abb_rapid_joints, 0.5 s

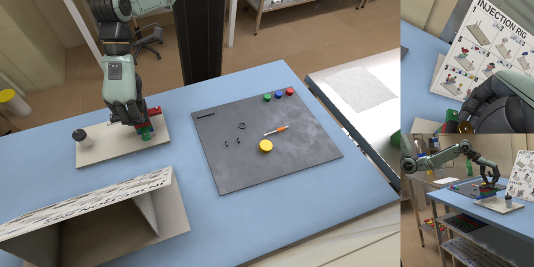R joints 8 7 101 10 -72 -16, 616 -21 130, 0 0 -100, 99 15 0, 16, tips 19 39 148, 30 75 149, 8 75 149, -13 49 78. Torso joints 839. Base. Camera 936 246 600, -51 -14 -85, -20 98 -4
MoveAbsJ [8.0,6.8,100.6,10.3,-72.0,-16.4], vmax, fine, tool0;
g_MoveTo 16.2;
Set_thumb [19.2,39.3,148.3];
Set_index [30.4,74.5,149.4];
Set_middle [8.1,74.6,149.5];
Set_ring [-13.2,48.6,77.8];
Set_torso [839.2];
Set_base [0.0,0.0,0.0];

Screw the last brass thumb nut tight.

MoveAbsJ [3.7,5.7,101.9,-1.7,-70.8,3.1], vmax, fine, tool0;
g_MoveTo 0.0;
Set_thumb [24.9,77.3,131.1];
Set_index [27.6,56.8,143.4];
Set_middle [6.8,55.2,140.3];
Set_ring [-13.2,49.6,71.0];
